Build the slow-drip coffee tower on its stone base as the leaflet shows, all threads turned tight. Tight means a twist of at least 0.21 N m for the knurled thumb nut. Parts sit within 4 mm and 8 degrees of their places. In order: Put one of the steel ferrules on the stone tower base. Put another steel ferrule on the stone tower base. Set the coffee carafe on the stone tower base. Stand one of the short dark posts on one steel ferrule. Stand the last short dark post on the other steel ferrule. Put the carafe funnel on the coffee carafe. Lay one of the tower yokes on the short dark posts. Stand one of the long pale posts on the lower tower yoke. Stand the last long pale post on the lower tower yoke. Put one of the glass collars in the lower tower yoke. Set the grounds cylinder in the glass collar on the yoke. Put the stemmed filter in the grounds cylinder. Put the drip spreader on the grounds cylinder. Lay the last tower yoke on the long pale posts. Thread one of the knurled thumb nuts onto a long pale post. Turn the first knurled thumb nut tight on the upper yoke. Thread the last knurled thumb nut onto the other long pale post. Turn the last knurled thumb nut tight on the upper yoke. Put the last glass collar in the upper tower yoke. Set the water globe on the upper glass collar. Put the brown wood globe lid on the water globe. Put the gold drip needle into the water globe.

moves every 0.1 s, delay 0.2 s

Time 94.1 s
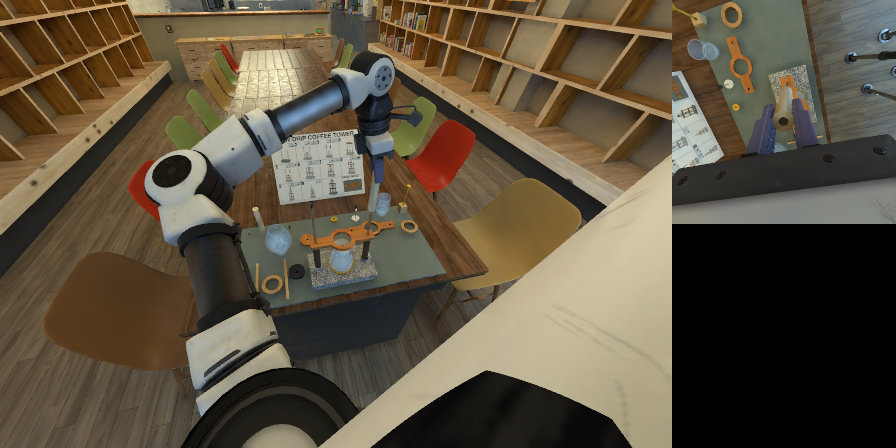C546 R529590372518598503518500402020e448555318 E468546

R500538500e495521502
R500537500e496521502
R500534500e496519501
R500525500
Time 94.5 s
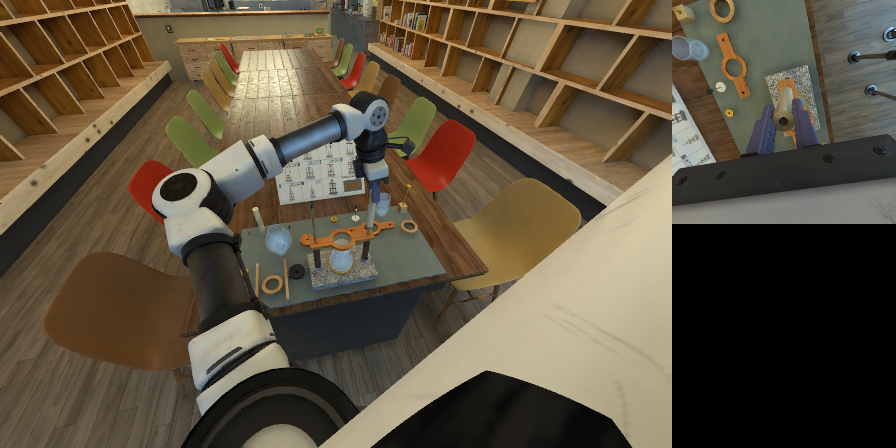C546 R529606373518598503518500402020e446563319 E468546

R500515500
R500506500
R500502500
hold
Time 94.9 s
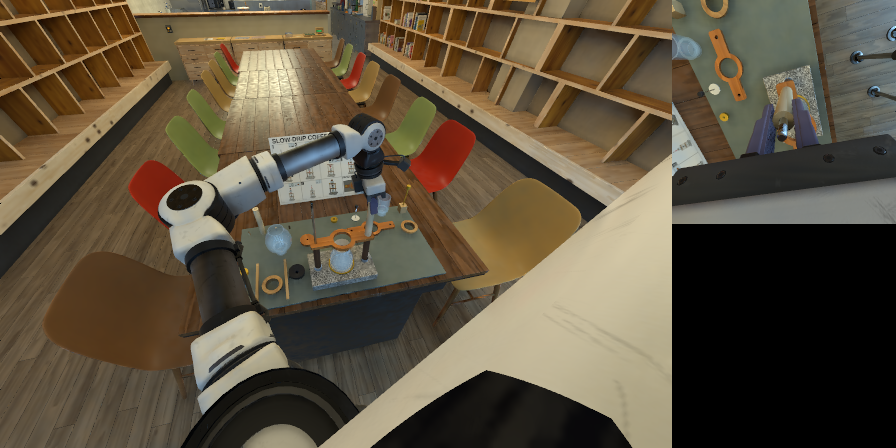C546 R529615373518598503518500402020e445569319 E468546

hold
R500502500499500500513
hold
hold
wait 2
